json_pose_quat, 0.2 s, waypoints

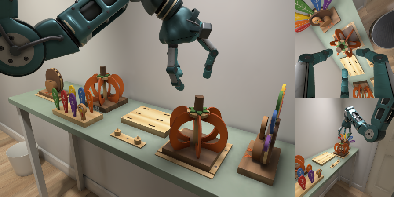R 460 -170 233, 23 -10 -97, -57 79 -22, 69, tips 0 -44 152, 37 21 153, -37 21 152. Base. Camera 18 -446 381, 68 63 -37, 68 -73 -1
{"arm": {"position": [0.460, -0.170, 0.233], "rotation": [0.097, -0.309, 0.942, -0.084], "gripper": 0.069, "thumb": [0.000, -0.044, 0.152], "index": [0.037, 0.021, 0.153], "middle": [-0.037, 0.021, 0.152]}, "base": [0.000, 0.000, 0.000]}

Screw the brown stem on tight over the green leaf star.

{"arm": {"position": [0.431, -0.156, 0.258], "rotation": [0.152, -0.288, 0.936, -0.130], "gripper": 0.070, "thumb": [0.000, -0.044, 0.153], "index": [0.037, 0.022, 0.153], "middle": [-0.038, 0.021, 0.152]}}
